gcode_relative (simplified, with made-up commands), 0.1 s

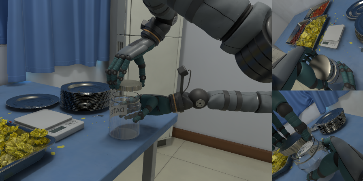R 402 337 68, -28 90 -35, 95 30 0, 89, tips 15 -5 125, 21 100 125, 4 99 126, -13 98 121, -28 96 106. L 400 341 162, -1 0 -100, 12 -99 0, 79, tips 15 -1 125, 21 -94 125, 4 -94 125, -12 -88 122, -28 -91 109. Camera -251 512 316, 93 -28 -25, -28 -96 5

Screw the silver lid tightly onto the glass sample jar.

T1 G91 G1 X0.0 Y0.0 Z0.0 A0.0 B0.0 C0.0 S72.1
T1 M100 (thumb) 0.0 -1.4 -0.4
T1 M100 (index) 0.0 -2.7 -1.0
T1 M100 (middle) 0.0 -0.7 -1.1
T2 G91 G1 X0.0 Y0.0 Z0.0 A0.0 B0.0 C0.0 S63.9
